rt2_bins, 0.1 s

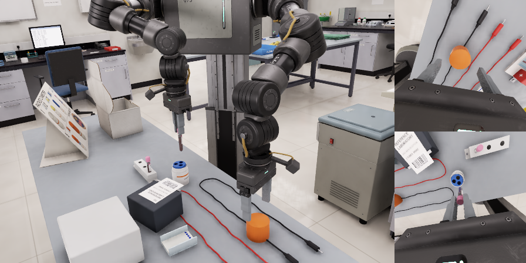R 433 17 194, 0 0 -100, -56 -83 0, 15. L 619 327 92, 0 0 -100, 96 -28 0, 85. Base. Camera 1265 486 580, -83 -40 -38, -41 91 -6

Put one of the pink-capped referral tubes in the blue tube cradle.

0 130 127 120 128 128 128 226 128 128 128 128 128 128 58 128 128 128
